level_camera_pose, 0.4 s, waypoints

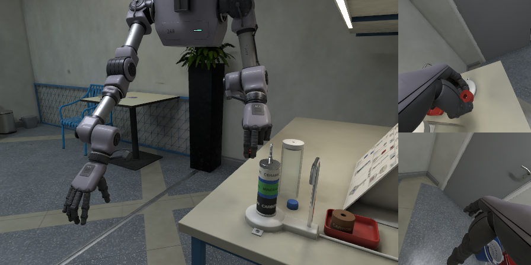R -314 440 688, 0 100 0, -33 0 -94, 96, tips 15 -12 123, 26 105 124, 5 106 125, -16 106 122, -40 102 103. L 143 258 701, 0 100 0, 12 0 99, 23, tips 15 -28 124, 22 -66 125, 5 -67 125, -12 -42 56, -28 -39 51. Base. Camera 1226, 0 28 96, 100 0 0
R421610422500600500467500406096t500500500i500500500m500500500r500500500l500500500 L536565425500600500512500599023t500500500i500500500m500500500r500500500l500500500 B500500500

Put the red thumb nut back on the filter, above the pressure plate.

L541545410500600501490499600009t501484496i499509498m500508497r500501500
